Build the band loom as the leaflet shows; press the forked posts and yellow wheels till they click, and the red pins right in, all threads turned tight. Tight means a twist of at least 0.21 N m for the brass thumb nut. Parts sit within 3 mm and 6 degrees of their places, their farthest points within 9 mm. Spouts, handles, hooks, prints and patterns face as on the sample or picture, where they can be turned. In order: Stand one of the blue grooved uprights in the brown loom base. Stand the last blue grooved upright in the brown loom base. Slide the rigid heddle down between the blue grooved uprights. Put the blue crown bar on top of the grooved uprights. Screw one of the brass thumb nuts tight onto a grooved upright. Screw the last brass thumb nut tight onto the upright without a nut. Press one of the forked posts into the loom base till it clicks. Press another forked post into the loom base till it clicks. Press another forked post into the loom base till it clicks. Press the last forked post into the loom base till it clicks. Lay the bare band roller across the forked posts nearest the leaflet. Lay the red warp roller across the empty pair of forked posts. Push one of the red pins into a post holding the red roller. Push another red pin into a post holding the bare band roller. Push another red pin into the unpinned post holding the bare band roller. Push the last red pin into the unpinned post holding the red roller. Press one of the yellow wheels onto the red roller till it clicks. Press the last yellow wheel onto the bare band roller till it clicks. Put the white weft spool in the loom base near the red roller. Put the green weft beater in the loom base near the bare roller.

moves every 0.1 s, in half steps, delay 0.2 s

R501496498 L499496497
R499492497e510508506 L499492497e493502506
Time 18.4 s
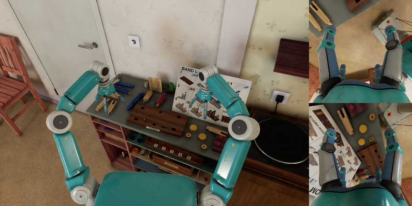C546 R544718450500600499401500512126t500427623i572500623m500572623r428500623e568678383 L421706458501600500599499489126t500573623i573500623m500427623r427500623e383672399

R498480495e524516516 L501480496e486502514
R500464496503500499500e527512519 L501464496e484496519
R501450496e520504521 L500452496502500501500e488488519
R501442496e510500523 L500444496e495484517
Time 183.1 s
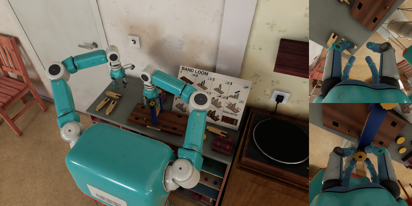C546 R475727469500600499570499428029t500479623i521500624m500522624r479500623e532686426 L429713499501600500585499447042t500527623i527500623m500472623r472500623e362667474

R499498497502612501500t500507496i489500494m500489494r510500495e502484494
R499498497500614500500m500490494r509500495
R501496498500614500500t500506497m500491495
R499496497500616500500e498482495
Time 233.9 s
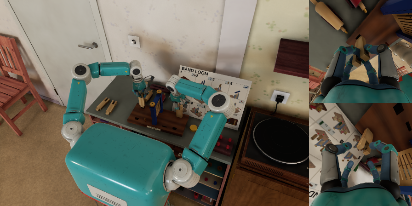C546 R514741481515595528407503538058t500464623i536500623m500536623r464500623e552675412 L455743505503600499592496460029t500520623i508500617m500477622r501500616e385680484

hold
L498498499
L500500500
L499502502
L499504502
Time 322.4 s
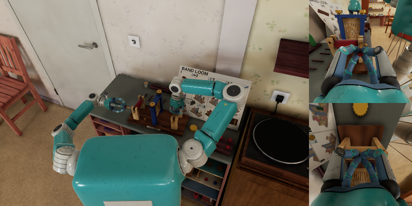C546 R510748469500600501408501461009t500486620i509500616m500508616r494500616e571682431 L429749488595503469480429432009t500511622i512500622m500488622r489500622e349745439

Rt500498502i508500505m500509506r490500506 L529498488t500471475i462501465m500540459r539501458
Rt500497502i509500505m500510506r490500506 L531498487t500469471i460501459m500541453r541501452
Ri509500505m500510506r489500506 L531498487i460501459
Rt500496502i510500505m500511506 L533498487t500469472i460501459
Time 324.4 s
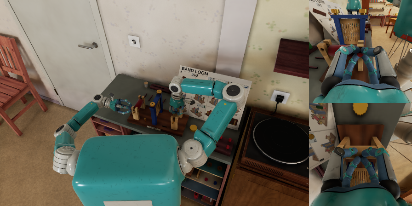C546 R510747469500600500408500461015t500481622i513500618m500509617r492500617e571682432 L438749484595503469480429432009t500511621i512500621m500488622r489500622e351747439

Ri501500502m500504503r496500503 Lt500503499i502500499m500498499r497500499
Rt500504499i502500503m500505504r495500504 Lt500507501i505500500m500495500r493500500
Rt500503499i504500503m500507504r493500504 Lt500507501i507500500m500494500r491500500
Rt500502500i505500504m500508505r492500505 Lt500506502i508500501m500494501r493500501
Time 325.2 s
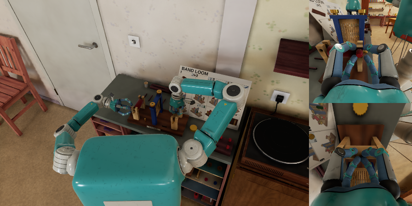C546 R510747469500600501408500461014t500482623i513500618m500509617r492500617e571682432 L438749484595503468480429432029t500521623i523500623m500478623r479500622e351747439

R499466497t500493500i511500503m500515505r484500505 L483496506m500502500
R499458497t500495500i506500501m500510502r490500502 L483496506
R499462497m500504501e496480494 L481498505
R501476498m500501500r499500500 L488498504
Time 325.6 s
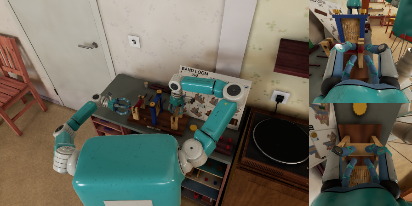C546 R509743469500600500408500461035t500475623i525500623m500524623r476500623e571681431 L434749486595503469480429432031t500522623i522500623m500477623r478500623e350747439

L496498500
hold
hold
hold
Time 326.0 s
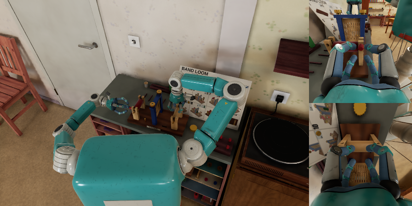C546 R509739469500600500408500461039t500474623i526500623m500526623r474500623e571678430 L432749487595503469480429432030t500522623i522500623m500478623r478500623e350746439

hold
hold
L501500496
hold
hold
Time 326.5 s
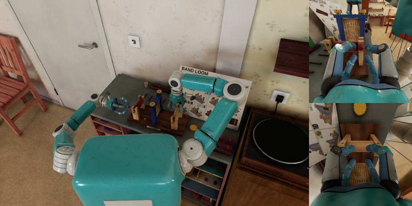C546 R509739469500600500408500461039t500474623i526500623m500526623r474500623e571678430 L432749487595503468480429432030t500522623i522500623m500478623r478500623e350746439

hold
R498496499 L501494498
R499486497e502510505 L501484498e505494498
R501470498e508512507 L499470497e510486496
R503458499e506502507 L499458497e513474494
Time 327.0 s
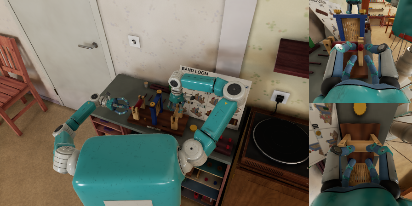C546 R509739469500600500408500461039t500474623i526500623m500526623r474500623e570678430 L432749487595503468480429432030t500522623i522500623m500478623r478500623e350746439

R501448498e502492505 L501448498e513468494
R499444497e500486504 L501444498e512464496
R501452498e499482504 L499450497e510464496
R501454498e499478502 L499454497e510462497
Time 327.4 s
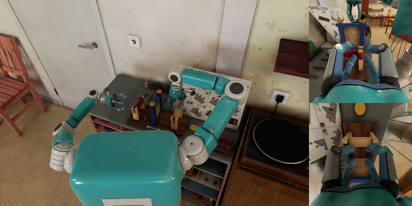C546 R509729469500600500408500461039t500474623i526500623m500526623r474500623e572678431 L432739487595503468480429432030t500522623i522500623m500478623r478500623e352741438

R501456498e499478502 L501458498e510462497
R501458498e499478504 L501456498e510462497
R499456497e499478504 L501454498e510462497
R498454499e497478503 L501456498e510462497
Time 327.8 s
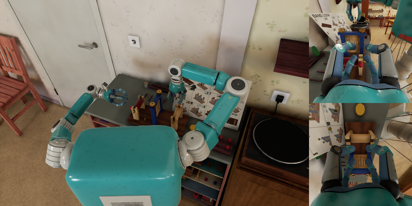C546 R509719469500600499408499461039t500474623i526500623m500526623r474500623e572674432 L432730486595503468480429432030t500522623i522500623m500478623r478500623e354733437

R500456500e497480503 L498458499e510462497
R501464498e499486504 L498464499e510464497
R501476498e499494504 L501476498e510472496
Re499506504 Le508490497
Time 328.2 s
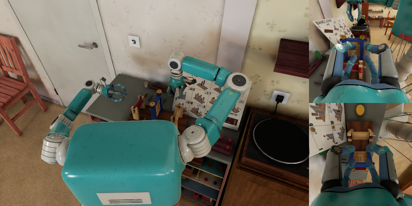C546 R509711469500600499408499461039t500474623i526500623m500526623r474500623e571669433 L432721487595503468480429432030t500522623i522500623m500478623r478500623e356724436

hold
hold
hold
hold
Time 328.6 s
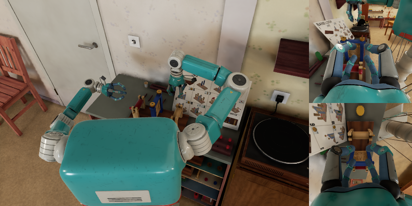C546 R509709469500600499408499461039t500474623i526500623m500526623r474500623e571669433 L432719487595503468480429433030t500522623i522500623m500478623r478500623e358721436

B500500501
B499500506
B498500517
B496500530
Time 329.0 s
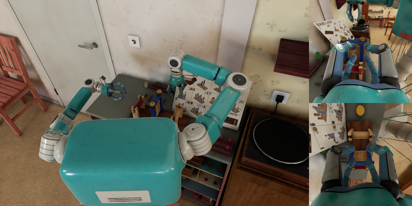C546 R509708469500600499408499461039t500474623i526500623m500526623r474500623e571669433 L432719487595503469480429432030t500522623i522500623m500478623r478500623e358721436

L497496497 B495501541
B494502549
R497498501 B493504558
B492505566
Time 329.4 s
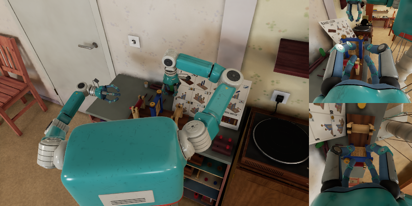C546 R500708472500600500412499452039t500474623i526500623m500526623r474500623e566669440 L422719482597503477486429431030t500522623i522500623m500478623r478500623e353721427

L499498497 B491507574
R500498500 B491509580
R500498500 L498498499 B491511587
B491513591
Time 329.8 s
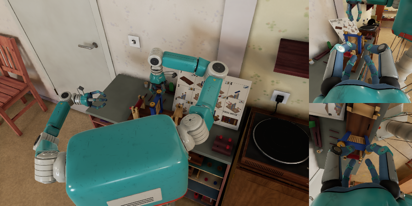C546 R483708476500600499422499438039t500474623i526500623m500526623r474500623e553669456 L404719472600503495498429429030t500522623i522500623m500478623r478500623e346721406

R498498499 B491515592
B492518590
B492521584
B493523575
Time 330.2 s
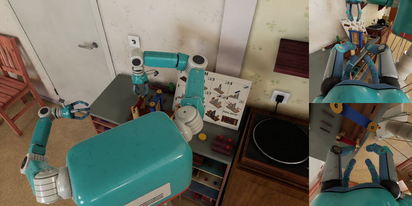C546 R459708476500600499438499422039t500474623i526500623m500526623r474500623e533669472 L383719455598503517514429431030t500522623i522500623m500478623r478500623e342721378

B493526569
B494528558
B494531546
R502498501 B495532534
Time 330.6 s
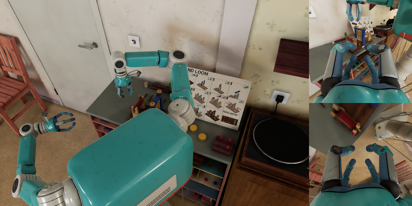C546 R438708474500600499454500411039t500474623i526500623m500526623r474500623e511669485 L368719438593503536527429435030t500522623i522500623m500478623r478500623e342721354

L504496501 B496534522
B495535509
B488536496
R507496499 L507494499 B474536498
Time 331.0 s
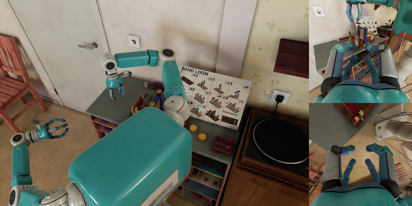C546 R429708472500600499462499408039t500474623i526500623m500526623r474500623e498669490 L362719430590503544533429438030t500522623i522500623m500478623r478500623e345721342

B460532512
B449531514
B442529511
B437528508
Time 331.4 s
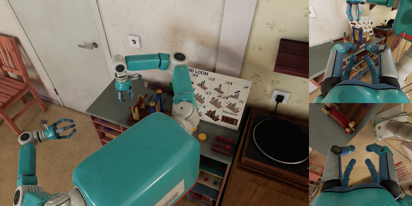C546 R444708464500600499456499410039t500474623i526500623m500526623r474500623e512669480 L374719427592503538529429436030t500522623i522500623m500478623r478500623e349721341

B436527508
B438525509
L500498500 B444523509
B453522511
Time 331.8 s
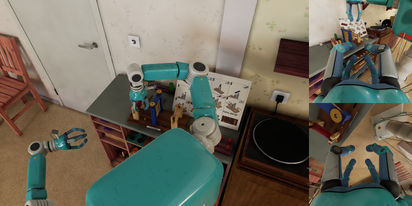C546 R464708445500600499453499412039t500474623i526500623m500526623r474500623e532669458 L393719410594503535526429435030t500522623i522500623m500478623r478500623e365721326

B466521514
B480521517
B492520516
B500521506
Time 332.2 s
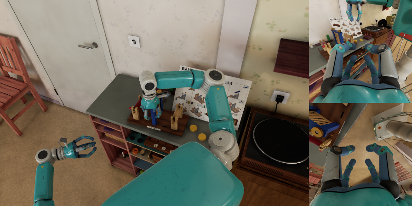C546 R476708433500600500451500413039t500474623i526500623m500526623r474500623e547669442 L404718400595503532525429434030t500522623i522500623m500478623r478500623e376721315

R498498499 B505521480
R504498501 L504498501 B510521451
R509496499500502500500 L508496501 B514520430
L504496501500502500500 B518518416
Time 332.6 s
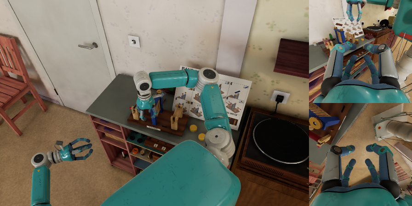C546 R472708434500600499453500412039t500474623i526500623m500526623r474500623e542669445 L401719399594503535527429435030t500522623i522500623m500478623r478500623e375721311

L501498503 B521515407
R501500503 B523513399
L502498501 B524510397
B525506398
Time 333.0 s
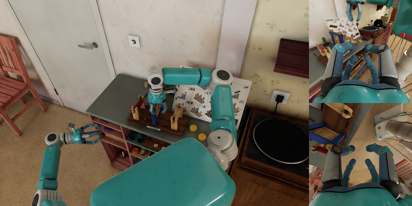C546 R487708442500600499438500422039t500474623i526500623m500526623r474500623e555669442 L411719420598503518514429431030t500522623i522500623m500478623r478500623e371721336

R500498500 B526502399
L502498501 B526499403
B524496416
B522493434
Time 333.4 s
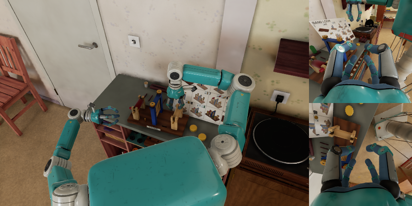C546 R510708448500600499421500439039t500474623i526500623m500526623r474500623e576669431 L431719445600503493497429430030t500522623i522500623m500478623r478500623e371721372

B520490453
R499498502 B516488472
L498498499 B511486490
R494496498 L493496495 B506485502
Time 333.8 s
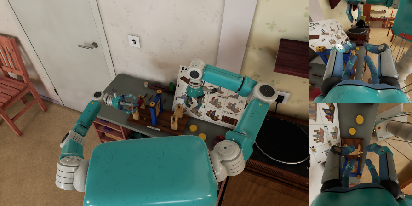C546 R531708447500600499409499458039t500474623i526500623m500526623r474500623e593669415 L453719462596503471482429432030t500522623i522500623m500478623r478500623e380721406

hold
hold
hold
hold
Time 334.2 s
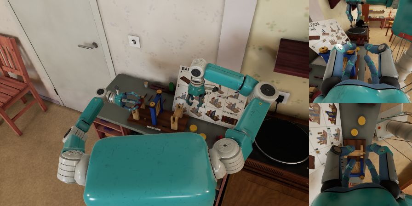C546 R531708450500600499409499459039t500474623i526500623m500526623r474500623e594669416 L453719465596503471481429432030t500522623i522500623m500478623r478500623e381721412

L501498498
hold
hold
R506514496500520500500t500502500i498500500m500499500r501500500 L499502508508496512500i498500499m500501500 B500500500
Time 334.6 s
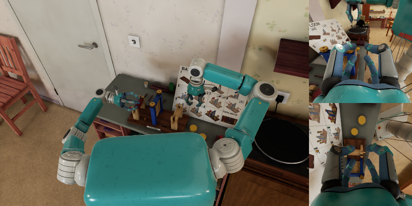C546 R531708450500600499409500458039t500474623i526500623m500526623r474500623e593669417 L453719465596503471482429432030t500522623i522500623m500478623r478500623e380721412

R512530492500544500500t500511496i484500494m500485494r515500494 L497508518516492526500t500493498i489500496m500510496r509500497
R518546492500564500500t500503500i496500500m500497500r503500500 L496516531523488539500t500499500i498500500m500501500r501500501
R522556487500578500500t500512495i482500492m500482492r518500492 L499520534530486549500t500492497i488500495m500512495r511500495
R527564485500588500500t500497501i505500502m500504502r496500502 L500520539534486555500t500502501i504500502m500496502r497500502
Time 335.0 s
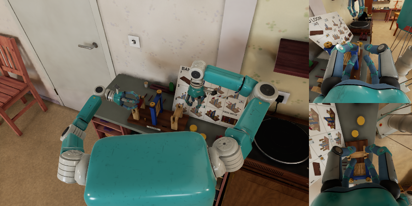C546 R532713451500600499402500479027t500479622i519500621m500520621r480500621e595670417 L452721469595517476494433426023t500519622i517500622m500482622r482500622e379718413

R531568487500594500500t500497501m500505502r495500502 L499524545535486559500
R534568485500598500500t500494503 L499526547535488563500
R535566484502600501500m500505502 L497526544534490565500m500497501
R540564481501600503500e528520468 L499526545532492565500r499500500
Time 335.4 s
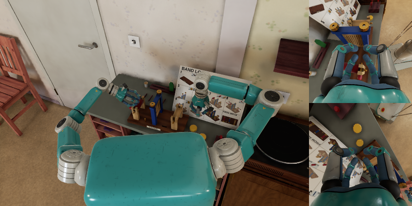C546 R538728447500600499410501544027t500479622i520500622m500520622r480500622e600676412 L451728478580560494526457413024t500519623i518500623m500482623r481500623e376707417

R542562480499598502500e529516466 L499528545531492564500
R545558479500598500500 L500526543529492561500
R550554477500598500500 L500524539525494557500
R555546475501598503500 L498518532519496549500
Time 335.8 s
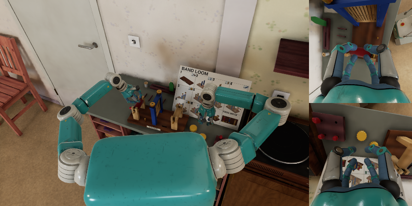C546 R547742443500600499464501593032t500478623i522500623m500522623r478500623e607681405 L450735489543589516543495410027t500520623i520500623m500480623r480500623e382694423

R558540474501598503500 L497514523516496536500
R562530473500598500500 L497506512509498521500
R565522472500598500500
R564514469500592500500 L499498497
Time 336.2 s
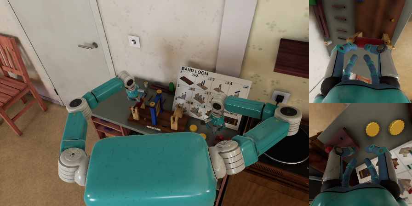C546 R559753438499600500537500593032t500478623i522500623m500522623r477500623e614684394 L449739496512595529543521412027t500520623i520500623m500480623r480500623e393687428

R561506471500584500500
R550502477500570500500
R537500483500552500500
R521498491500528500500
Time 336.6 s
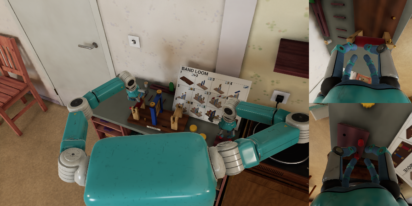C546 R573756432500600500586500550032t500478623i522500623m500522623r477500623e620680383 L449739496510595529542522412027t500520623i520500623m500480623r480500623e394687428

R506498496500510500500
hold
hold
hold
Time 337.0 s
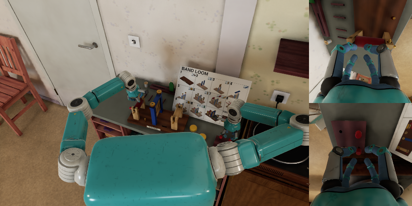C546 R577756430500600500594500533032t500478623i522500623m500522623r477500623e621678379 L449739496511595529542522412027t500520623i520500623m500480623r480500623e394687428

hold
hold
L498496499
hold
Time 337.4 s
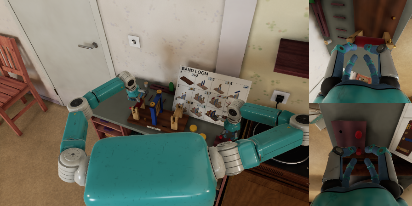C546 R577756430500600500594500533032t500478623i522500623m500522623r477500623e621678379 L449739496511595529542522412027t500520623i520500623m500480623r480500623e394687428

hold
L501496498
hold
R501500496
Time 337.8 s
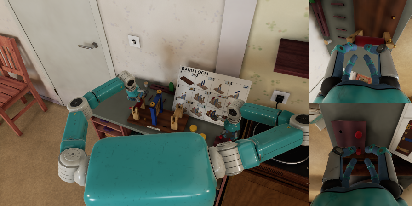C546 R577756430500600500594500533032t500478623i522500623m500522623r477500623e621678379 L449739496511595529542522412027t500520623i520500623m500480623r480500623e394687428

R505502493
R506510490
R504518489e501498496 Le500502500
R504522491
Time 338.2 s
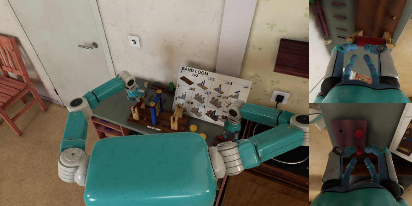C546 R578757430500600500594500533032t500478623i522500623m500522623r477500623e622678378 L449739496511595529542522412027t500520623i520500623m500480623r480500623e394687428

R502522494
R501516496
R501506498
hold
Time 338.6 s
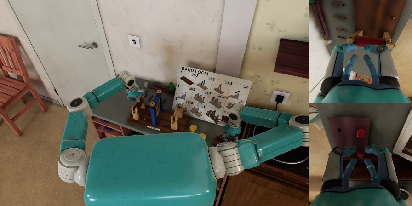C546 R578762428500600500594500533032t500478623i522500623m500522623r477500623e622679378 L449739496511595529542522412027t500520623i520500623m500480623r480500623e394687428

hold
hold
Rt500509500i492500500m500492500r508500500
R498500499t500512500i489500500m500488500r511500500
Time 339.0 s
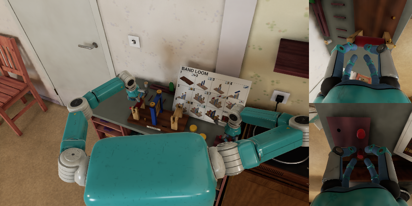C546 R578763428500600500594500533032t500478623i522500623m500522623r477500623e622679378 L449739496511595529542522412027t500520623i520500623m500480623r480500623e394687428

Rt500511500i488500500m500488500r512500500
R501498498t500506498i492500497m500492497r508500497
Rt500517489i476500484m500476484r524500484
Rt500528476i464500466m500462464r537500465
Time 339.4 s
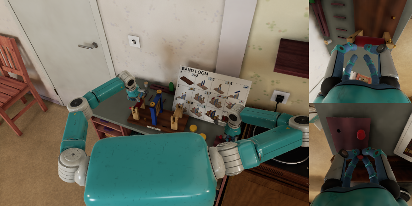C546 R578763428500600500594500533014t500487624i514500623m500514624r485500623e621680378 L449739496511595529542522412027t500520623i520500623m500480623r480500623e394687428

Rt500532471i461500458m500459455r541500456
Rt500526478i466500469m500462464r537500465
Rt500522483i471500476m500465470r534500472 L501498498
R500492500 L501506496
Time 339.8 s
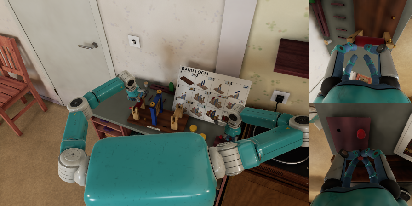C546 R578763428500600500594500533008t500491621i510500620m500513622r488500622e622679378 L449739496511595529542522412027t500520623i520500623m500480623r480500623e394687428

R501486498r534500471 L503518497
R503476499 L504526495
R503466499 L504526495
R501456498 L503524497
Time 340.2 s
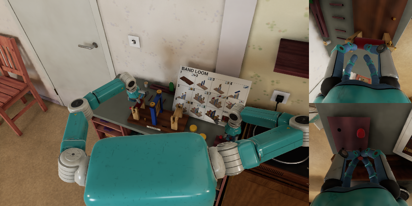C546 R578761428500600500594500533009t500490621i510500621m500513622r488500622e622679378 L449742496511595529542522412027t500520623i520500623m500480623r480500623e394688428

R500450500501500503500 L500520500
R499452513504500510500 L501524498
R496462531507498520500 L501528498
R490476556514498536500
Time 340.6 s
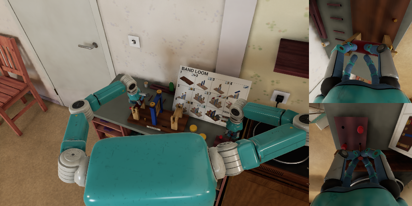C546 R579752429498600501594501533009t500490621i510500620m500513622r488500622e622674376 L450745496511595530542523412027t500520623i520500623m500480623r480500622e395690428

R482490577519496549500
R472500592524496559500 Lt500500501r500500502
R461506598527496567500t500525480i468501472m499462464r537501465
R448506593530498570500t500528476i465501466m499460457r540501459
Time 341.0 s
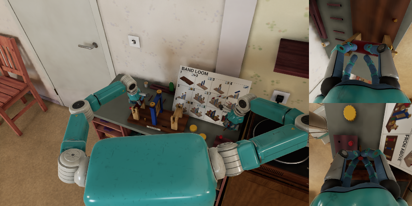C546 R575748442469594512590525537009t500490621i510500620m500513622r488500622e622673374 L450745496511595530542523412027t500520623i520500623m500480623r479500622e395690428

R434506585532498571500t500530473i462501461m499458452r541500453
R419506573533498569500m499458452 Lr501500502
R412506560531498568500m499458452
R407506545530498566500e436652509
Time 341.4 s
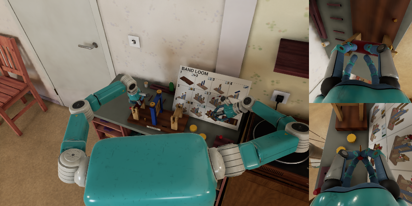C546 R561749462426561529567558547008t500491621i509500620m500512622r488500622e620690380 L450745496511595529542523412027t500520623i520500623m500480623r479500622e395690428

R409504533528498561500e413656502 Lt500500501
R422504523523500550500e406632497 Lr501500502
R440504515517500537500t499526479i467501470m499461460r538501462e420592500
R467502508510500519500t499521485i472501479m498465469r534501471e454546501 L501530498
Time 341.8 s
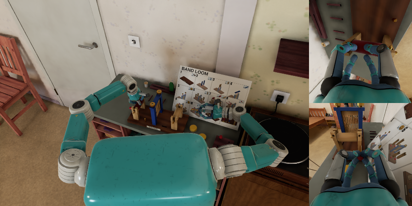C546 R541749470408514536535571562008t500491621i509500620m500512622r488500622e607722382 L450745496511595529542523412027t500520623i520500623m500480623r480500623e395690428

R488500504i472501479m498465469r534501471e485514500
Rt499522484i472501478m498465468r534501470e498500499
R499500502500500500500t499522484i471501478m498465469r534501470
Rt499522484i471501478m498465469r534501470
